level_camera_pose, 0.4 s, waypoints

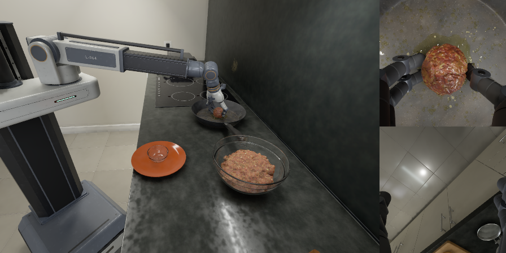R -438 185 131, 0 100 0, 60 0 80, 126, tips 0 -75 146, 12 74 147, -12 74 147. L 161 442 882, 27 93 26, 69 0 -72, 44, tips 0 33 146, 12 -28 146, -12 -28 147. Camera 473, 2 52 86, 100 -3 0
R390546283500600500560500580126t500500500i500500500m500500500 L540610470527593526569500428044t500500500i500500500m500500500

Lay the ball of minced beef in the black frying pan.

R391546283 L540611470527593526569500428042t500499500i500501500m500502500
